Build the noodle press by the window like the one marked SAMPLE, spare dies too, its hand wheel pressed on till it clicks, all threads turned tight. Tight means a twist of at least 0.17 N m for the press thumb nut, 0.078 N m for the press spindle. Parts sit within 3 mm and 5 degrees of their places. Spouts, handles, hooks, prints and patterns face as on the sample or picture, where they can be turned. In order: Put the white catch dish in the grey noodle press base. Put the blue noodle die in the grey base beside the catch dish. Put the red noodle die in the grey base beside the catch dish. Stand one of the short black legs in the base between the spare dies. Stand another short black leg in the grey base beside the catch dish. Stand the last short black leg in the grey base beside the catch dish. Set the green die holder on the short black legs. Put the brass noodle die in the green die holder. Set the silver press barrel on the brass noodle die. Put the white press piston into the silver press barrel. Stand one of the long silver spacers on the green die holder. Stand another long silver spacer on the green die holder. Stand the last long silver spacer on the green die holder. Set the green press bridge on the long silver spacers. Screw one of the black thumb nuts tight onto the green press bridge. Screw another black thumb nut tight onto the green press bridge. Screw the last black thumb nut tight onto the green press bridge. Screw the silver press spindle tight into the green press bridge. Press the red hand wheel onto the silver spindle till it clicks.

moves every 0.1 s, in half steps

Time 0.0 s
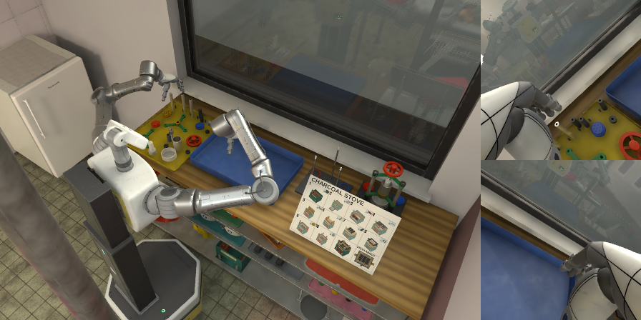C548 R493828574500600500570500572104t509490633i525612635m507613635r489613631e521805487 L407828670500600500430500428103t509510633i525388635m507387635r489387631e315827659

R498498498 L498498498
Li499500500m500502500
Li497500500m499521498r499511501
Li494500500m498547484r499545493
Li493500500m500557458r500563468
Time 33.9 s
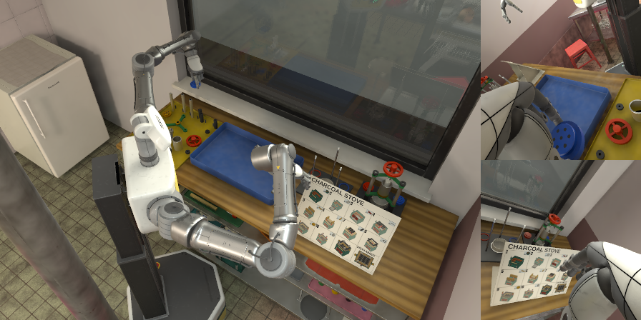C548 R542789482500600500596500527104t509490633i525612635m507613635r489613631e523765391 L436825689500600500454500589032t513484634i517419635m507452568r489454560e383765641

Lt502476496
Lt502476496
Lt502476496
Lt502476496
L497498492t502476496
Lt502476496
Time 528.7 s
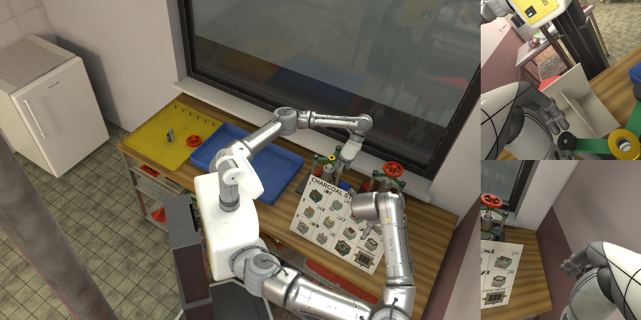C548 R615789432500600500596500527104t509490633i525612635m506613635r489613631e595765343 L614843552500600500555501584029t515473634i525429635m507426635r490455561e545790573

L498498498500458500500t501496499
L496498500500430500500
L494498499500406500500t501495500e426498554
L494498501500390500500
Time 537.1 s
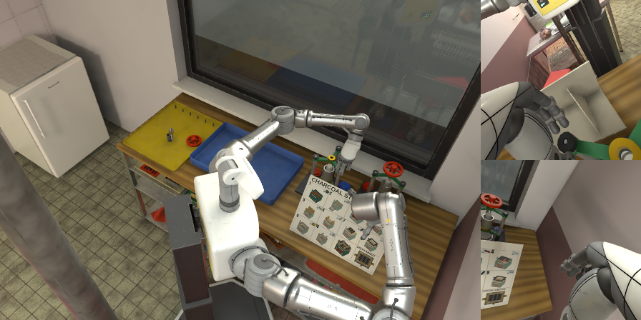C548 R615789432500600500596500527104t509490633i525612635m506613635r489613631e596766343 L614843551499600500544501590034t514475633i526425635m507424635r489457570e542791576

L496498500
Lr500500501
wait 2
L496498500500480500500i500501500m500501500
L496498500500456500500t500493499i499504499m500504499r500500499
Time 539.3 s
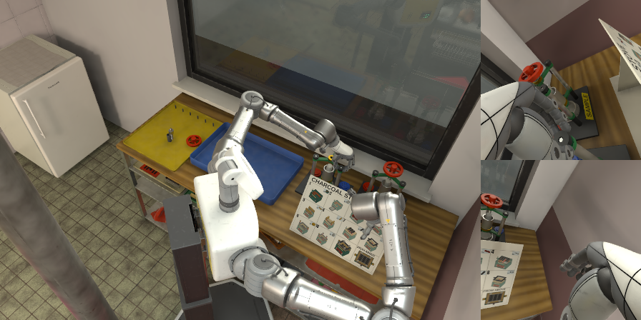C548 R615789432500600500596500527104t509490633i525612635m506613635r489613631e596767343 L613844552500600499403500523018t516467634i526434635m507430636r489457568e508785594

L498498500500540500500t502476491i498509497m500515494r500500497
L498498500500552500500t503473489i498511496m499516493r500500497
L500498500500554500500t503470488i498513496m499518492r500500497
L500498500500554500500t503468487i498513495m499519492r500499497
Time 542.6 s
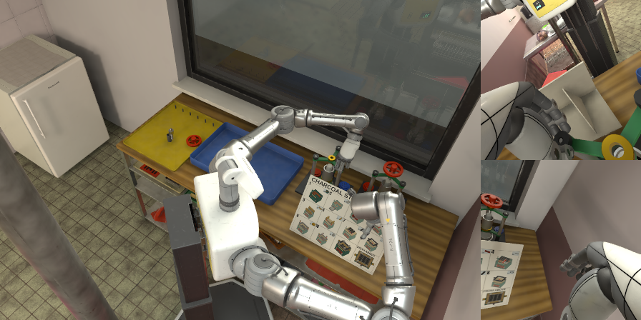C548 R615789433500600500596500527104t509490633i525612635m506613635r489613631e596766343 L613844553500600500549500587017t516467633i525435634m507431635r489453560e542790576

L499496492t501468487
Lt501468487
Lt501468487
L496498498500500500500t501468487
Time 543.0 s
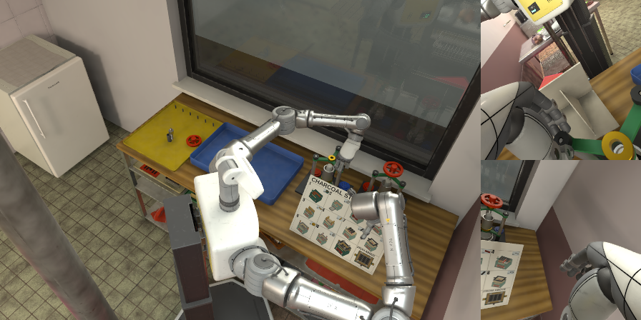C548 R615789433500600500596500527104t509490633i525612635m506613635r489613631e596766343 L613844553499600500551500586017t516467634i525435634m507431635r489453560e543790575

Lt501467487
Lt501468487
Lt501468487
Lt501468487
L496498498500500500500t501468487i499510497
Lt501468487
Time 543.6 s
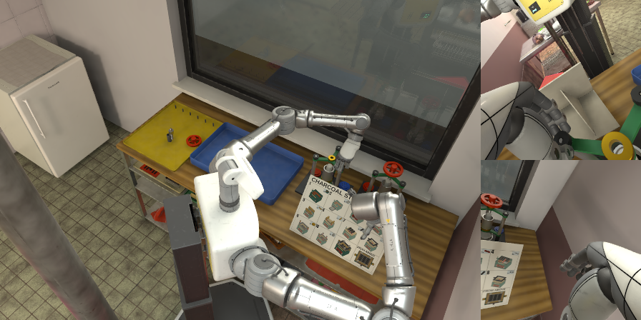C548 R615789432500600500596500527104t509490633i525612635m506613635r489613631e596766343 L613844553499600500550500587017t516467634i525435634m507431635r489453560e543791575

Lt501468487
Lt501468486
Lt500480493i499506498m499511496
L496498496500504500500t500497499i500501499m500502499
L499496494500506498500t500501500i500499500m501500500
L499496494m501499500
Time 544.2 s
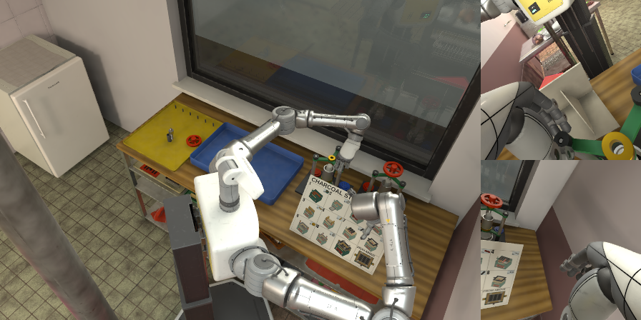C548 R615789432500600500596500527104t509490633i525612635m506613635r489613631e596766343 L613844553500600500551500586020t515469634i526435634m507430636r489453560e543791575

L499496494500504500500t500499500i500499500m500499500
L498498496t500499500i500499500m500499500
Lt500502499i500496500m500496500
Lt499505500i500492501m500494500r500502504
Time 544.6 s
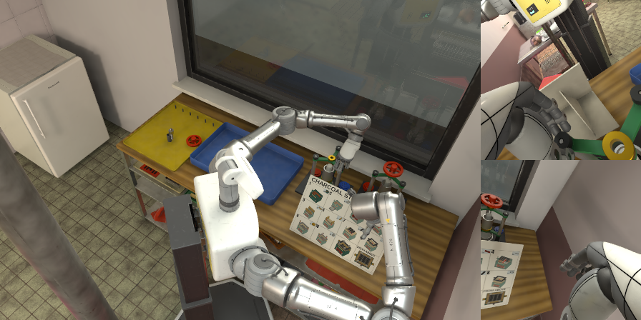C548 R615789433500600500596500527104t509490633i525612635m506613635r489613631e596766343 L613844553500600500552500585024t515471634i526433635m508428636r489453560e544791574

Lt499505500m499496500r500501505
Li500495500r500501506
Lt500500501r500501506
L496498500500492500500t500498500i499500500m500501499
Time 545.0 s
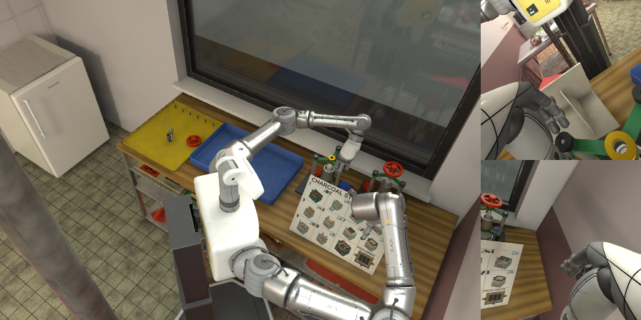C548 R615789432500600500596500527104t509490633i525612635m506613635r489613631e596766343 L613844552500600500552500585034t514476634i526425635m507424636r489455567e544791574

L498498500500472500500r500502504
L498498500500448498500m500501500
L498498498500422498500
L498496500500402498500e420494554
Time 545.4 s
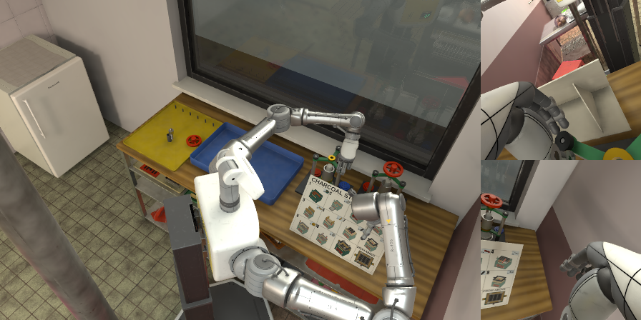C548 R615789432500600500596500527104t509490633i525612635m506613635r489613631e596766343 L613844552500600501520499598031t515473634i525426635m507425635r489457571e536791581

L498496500500396498500
L498496498498394498500
L500498498498394498500e421476538
L500498498498394498500
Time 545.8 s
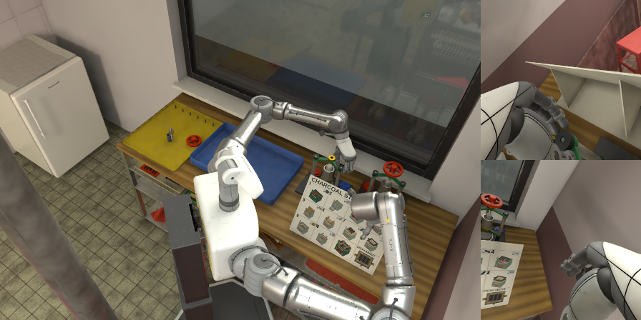C548 R615789432500600500596500527104t509490633i525612635m506613635r489613631e596766343 L613843552499600501455498589031t515473634i525426635m507425635r489457571e518787591

L500498496500400496500
L499496494500408496500t500499500i500502500m500502500
L499496494498424496500t501495500i500505500m500506500
L498498496498444496500t501492500i501508500
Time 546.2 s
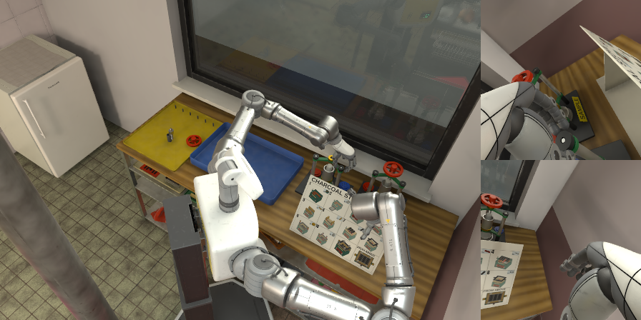C548 R615789432500600500596500527104t509490633i525612635m506613635r489613631e596767343 L614843552499600500406499533028t515472634i525428635m507428635r489457571e509784594

L500498498500470496500t501491500i500505500m500505500
L500498496500490498500t500502500i500505500m500505500
Lt501491498i499504499m500504499
Lt502476492i498510496m500510495r500499497
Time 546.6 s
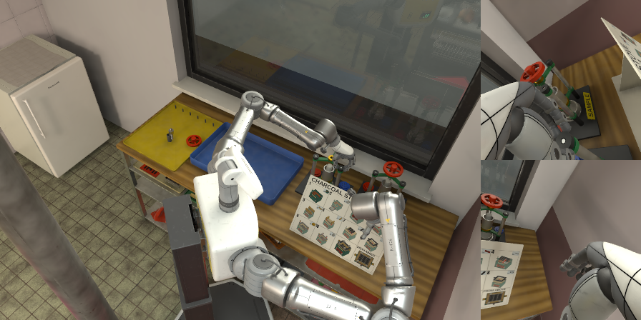C548 R615789433500600500596500527104t509490633i525612635m506613635r489613631e596767343 L614843552500600500402500520021t515471635i526434636m507432636r489457571e508785594

L498498498500504500500t505462485i497515494m499515492r500500497
L498498498500524500500t505460482i498516493m499516492r500500497
L498498498500544500500t505460482i498517493m499517492r500500497
L500498498500554500500t505461483i497518493r500500497
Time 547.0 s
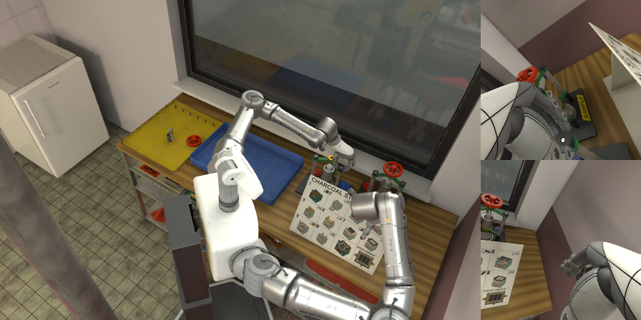C548 R615789433500600500596500527104t509490633i525612635m506613635r489613631e596767343 L614843552499600500406499535018t516468634i526434635m506433635r489457567e509784594

L500498496500552500500t504462483r500500497
L498498498500496500500t504462483r500499497
Lt504462483r500499497
Lt504462483r500499497
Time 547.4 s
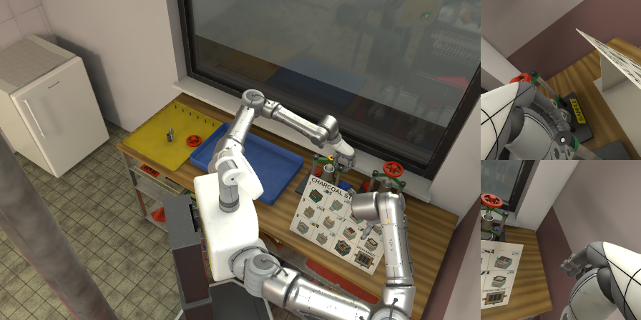C548 R615789432500600500596500527104t509490633i525612635m506613635r489613631e596767343 L614843552499600500409499542018t516468634i525434635m506433635r489456563e509783594

Lt504462483r500499498
Lt504462483
Lt503464485i498517494m500516493r500499499
L500498498500512500500t503465486m500515493r500499499
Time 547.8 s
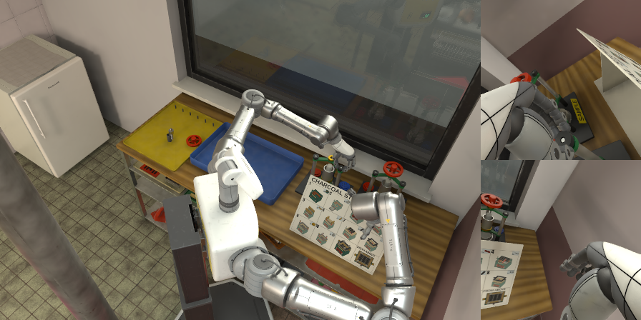C548 R615789432500600500596500527104t509490633i525612635m506613635r489613631e596767343 L614843552499600500410499543018t516468634i525434635m506433635r489454561e509783594

L500500498500526500500t503467486i498516494
L500498498500524500500t502468487i498515494m500514493
Lt502469488i498515495m500513494
Lt502469488
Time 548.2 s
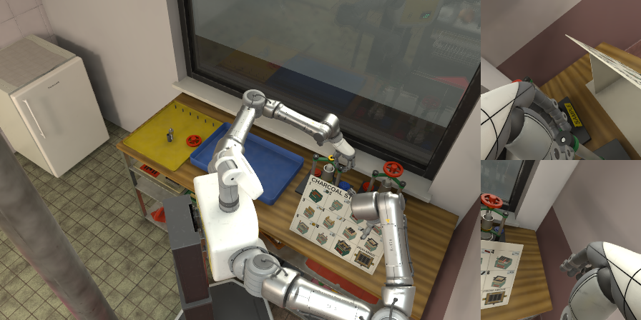C548 R615789433500600500596500527104t509490633i525612635m506613635r489613631e596767343 L614843552499600500416499554018t516468634i526434635m506433635r489454560e510783593

L498498498t502469488
Lt501474491i497512496m500511496
Lt500489497i499505498m500505498
Lt500501500i501500500m500501500
L498498498500504500500i501500500m500499500
Li500499500
Lt500500499m500499500
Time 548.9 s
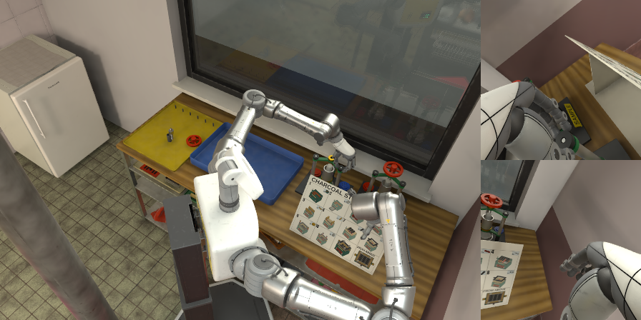C548 R615789432500600500596500527104t509490633i525612635m506613635r489613631e596767343 L614843552499600500416499555022t515471634i527432636m506432635r489454560e510783593

L498498498t500501500i500498500m500498500
Lt499504500i500494500m500493500r500501502
Lt499505500i500493500m500491500r500501506
Lt500503500i499495500m500495500r500503507
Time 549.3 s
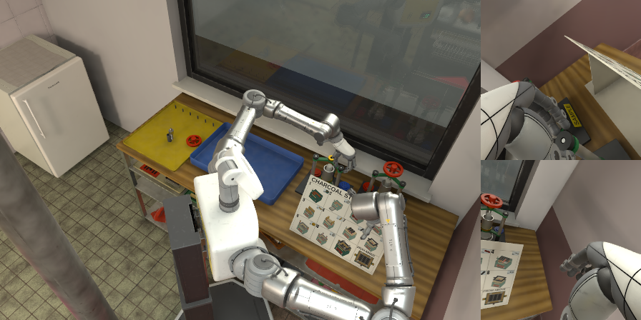C548 R615789432500600500596500527104t509490633i525612635m506613635r489613631e596767343 L614843552499600500416499555032t514474634i526427635m506425635r489455563e510783593

Lt500501500r500502507
L498498498500502500500t500499500r500501505
L498484498502506500500
L498466496502512502500t500499500
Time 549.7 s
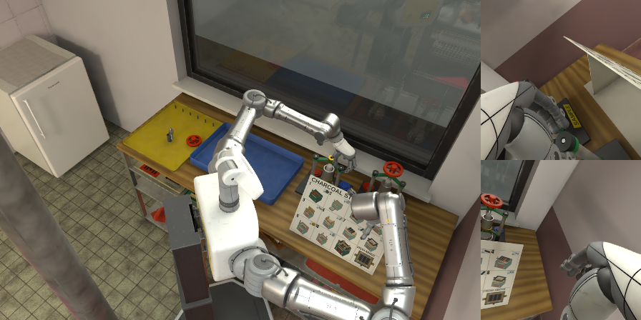C548 R615789433500600500596500527104t509490633i525612635m506613635r489613631e596767343 L614842552499600500418499557034t514475634i525425635m506424635r489457570e511782593

L499450494502520504500r500500501
L499442492500526504500t500501500i500498500m500499500
L499444490500526504500t499504500i500495500m500496500
L499454492500518504500t499505500i500494500m500495500
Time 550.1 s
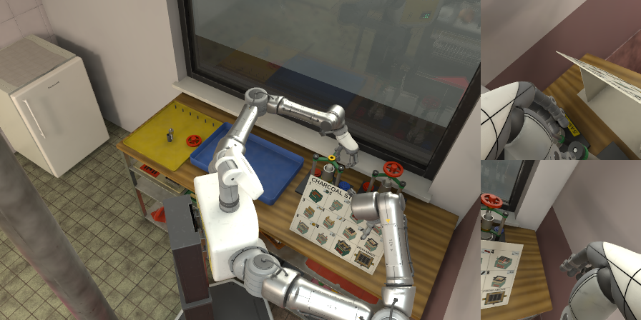C548 R615789432500600500596500527104t509490633i525612635m506613635r489613631e596767343 L614832551497600501428497569037t514476634i525423635m506423635r489457571e514779592

L499472494502510502500
L498486498
hold
hold
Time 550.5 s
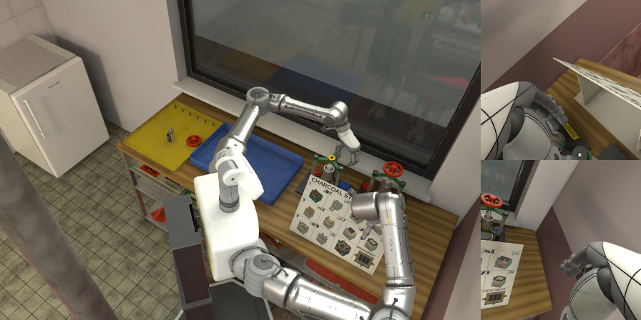C548 R615789432500600500596500527104t509490633i525612635m506613635r489613631e596767343 L614828551496600502431496573044t514479634i525419635m506419635r489457571e516777591

hold
hold
B496505505
B486514515
B475524527
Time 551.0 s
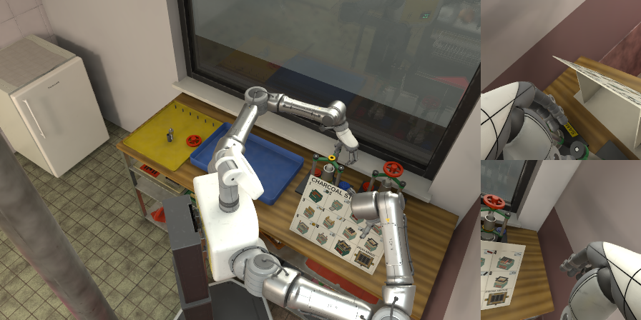C548 R615789434499600500596501528104t509490633i525612635m506613635r489613631e594767347 L612828552495600502431495572044t514479634i525418635m506419635r489457571e510777594

B466533537
B460538544
L492498503498500500500 B457540546
L500500496 B459539545
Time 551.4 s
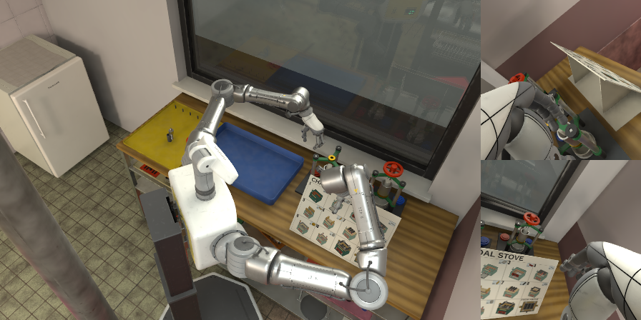C548 R591788464500600500592500540104t509490633i525612635m506613635r489613631e585766372 L573828581496600501422496562044t514479634i525418635m506419635r489457571e471777607

B465534539
B474525529
B485515517
B493508509
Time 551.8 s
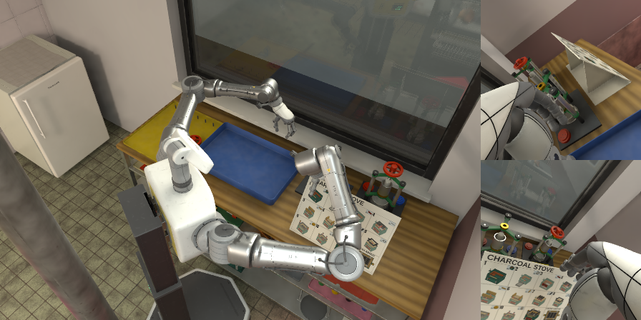C548 R574788481500600499588500548104t509490633i525612635m506613635r489613631e576767389 L546828596496600500417497555044t514479634i525418635m506419635r489457571e443778613

B493511512
B486523522
B477536533
B471545541
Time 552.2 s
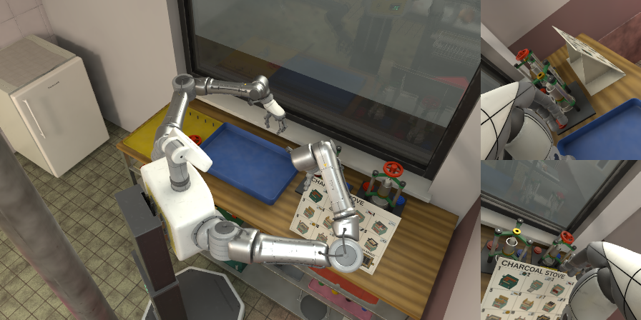C548 R567790493499600500585501553104t509490633i525612635m506613635r489613631e571767403 L532829606494600501414495550044t514479634i525418635m506419635r489457571e423777618

B468549546
B468549546
B472543541
B478534533
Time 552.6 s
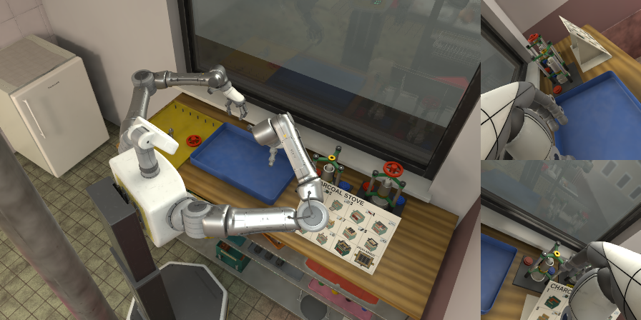C548 R535788522500600499577500564104t509490633i525612635m506613635r489613631e555767432 L486828629496600499408497538044t514479634i525418635m506419635r489457571e381778626

B485523523
B493511512
B496510509
B494520517
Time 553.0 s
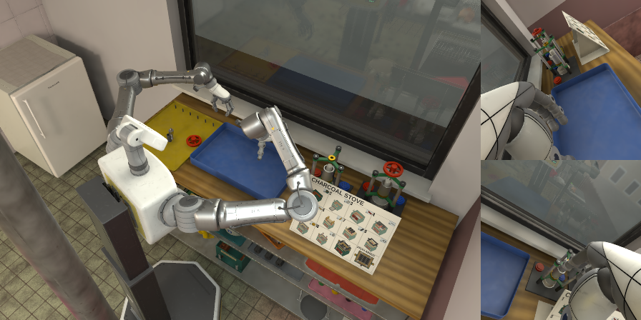C548 R527789530500600500574500568104t509490633i525612635m506613635r489613631e549767441 L472828635495600499406496534044t514479634i525418635m506419635r489457571e367778627

B488535530
B484546540
B481553545
B480555547
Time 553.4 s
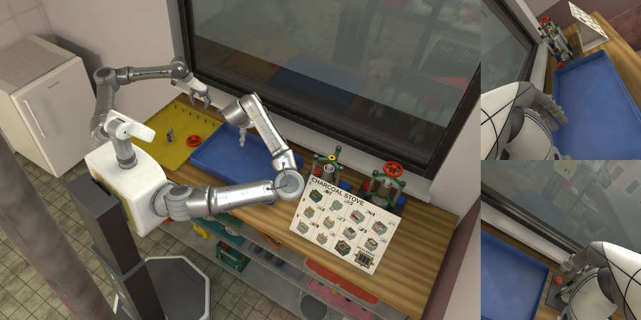C548 R502789553500600500566500575104t509490633i525612635m506613635r489613631e535766468 L437829651495600499403496523044t514479634i525418635m506419635r489457571e332777631

B481552545
B484543537
B489531527
B494517515
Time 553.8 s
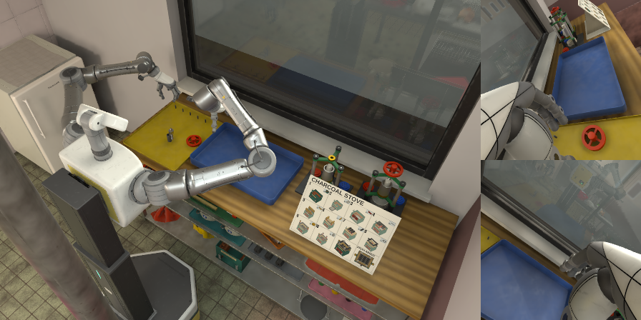C548 R474789572500600499557500582104t509490633i525612635m506613635r489613631e517767490 L399828663496600498401496513044t514479634i525418635m506419635r489457571e298778632

hold
hold
hold
hold
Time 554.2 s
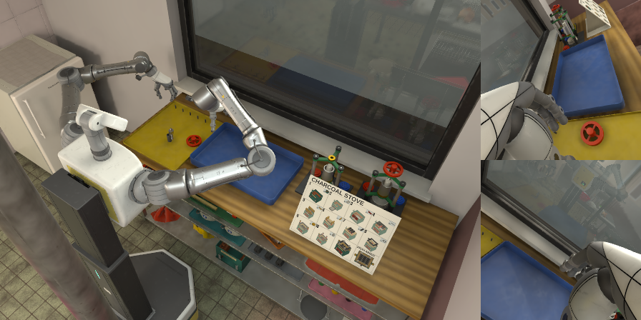C548 R475789573499600500557501582104t509490633i525612635m506613635r489613631e516767492 L398828663495600498401496512044t514479634i525418635m506419635r489457571e296778632

hold
hold
hold
hold
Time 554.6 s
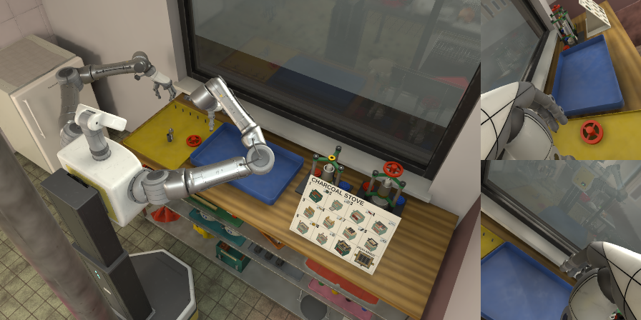C548 R473789574500600500557500582104t509490633i525612635m506613635r489613631e516767493 L397828664496600498401496512044t514480634i525418635m506419635r489457571e295778632

L502500496
L500516498
L498536498
L498562500
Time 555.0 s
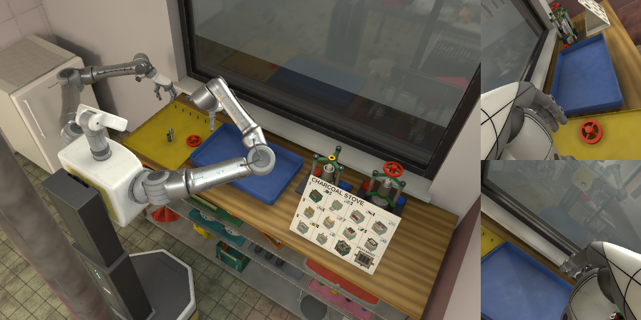C548 R474789573500600500557500582104t509490633i525612635m506613635r489613631e516767492 L397832663495600498401496512044t514479634i525418635m506419635r489457571e296779632

L498582502
L500596502
L500600500e514548504
L498602498e512548501
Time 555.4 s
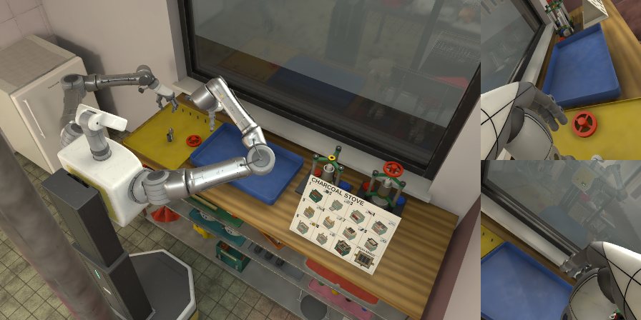C548 R474789573500600500557500582104t509490633i525612635m506613635r489613631e516767492 L397852664495600498401496512044t514479634i525418635m506419635r489457571e297789632

L498600500e512550499
L498596502e518554500
L500586500e520548500
L500568500
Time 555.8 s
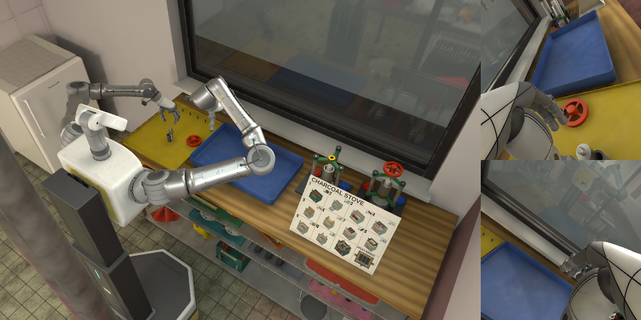C548 R473789573500600500557500582104t509490633i525612635m506613635r489613631e516767492 L397872665495600498401496512044t514479634i525418635m506419635r489457571e299799632

L498544500
L498520498
hold
hold
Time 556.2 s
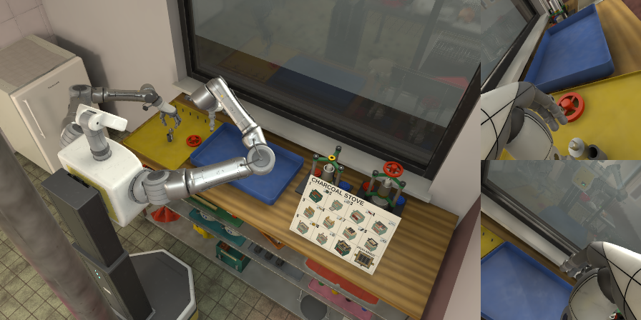C548 R473789573500600500557500582104t509490633i525612635m506613635r489613631e516767492 L397879665496600498401496512044t514479634i525418635m506419635r489457571e300802632

L500496498500498500500
hold
hold
L498510498
